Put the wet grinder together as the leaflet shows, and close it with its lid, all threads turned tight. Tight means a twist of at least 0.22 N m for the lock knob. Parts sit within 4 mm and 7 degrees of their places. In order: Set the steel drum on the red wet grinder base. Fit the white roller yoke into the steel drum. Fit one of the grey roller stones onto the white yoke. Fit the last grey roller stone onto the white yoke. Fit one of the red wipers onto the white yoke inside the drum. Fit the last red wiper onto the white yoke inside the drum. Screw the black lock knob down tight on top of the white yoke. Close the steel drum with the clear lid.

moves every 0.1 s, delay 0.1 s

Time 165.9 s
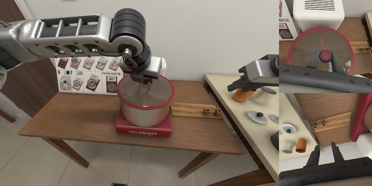C542 R583560319506587550400502510034e629529243 L507560334521582553593499464037e424521307 E504542

hold
L499496499
L499489498
L496481496
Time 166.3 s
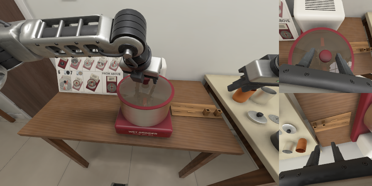C542 R583560319506587550400502510034e629529243 L507560334520582554594500465063e424521307 E504542

L490474495499499500500
L475475495499497500500
L457484496498495500500
L443495497498493501500e453501478
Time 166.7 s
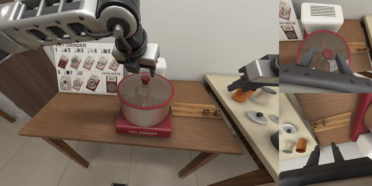C542 R583560319506587550400502510034e629529243 L502550332519582554594500466063e420517305 E504542

L438503499498492501500e450506473
L438508500497491501500e452511470
L438510500497490500500e455513466
L438511500497490500500
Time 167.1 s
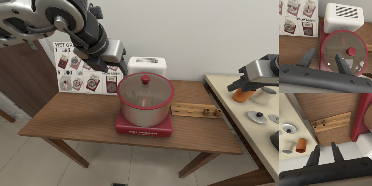C542 R583560319506587550400502510034e629529243 L477550331513584553597500477063e400519294 E504542

L439512500498490501500
L440513501498490501500
L441513501498491501500
L446511501499493501500
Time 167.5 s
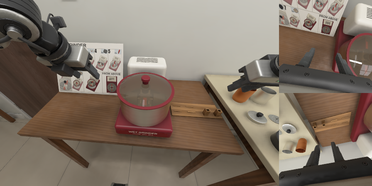C542 R583560319506587550400502510034e629529243 L451555331505586551600499491063e383526277 E504542

L456509501499494501500
L467506501
L479503501500498500500
L488501501500498500500
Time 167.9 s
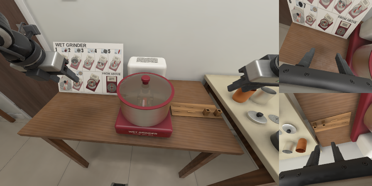C542 R583560319506587550400502510034e629529243 L431559332500587550600500500063e375531262 E504542

hold
hold
hold
hold
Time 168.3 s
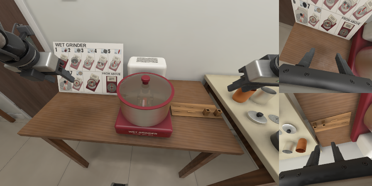C542 R583560319506587550400502510034e629529243 L428560332499587550600500501063e375531260 E504542

hold
hold
hold
hold
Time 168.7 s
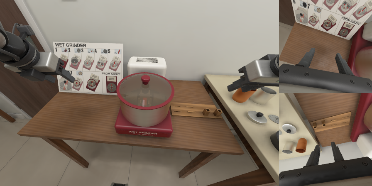C542 R583560319506587550400502510034e629529243 L428560332499587550600500501063e375531260 E504542

hold
hold
hold
hold
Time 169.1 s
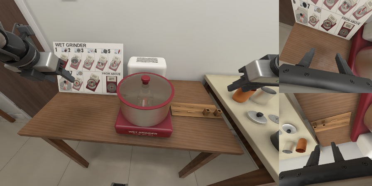C542 R583560319506587550400502510034e629529243 L428560332499587550600500501063e375531260 E504542

done
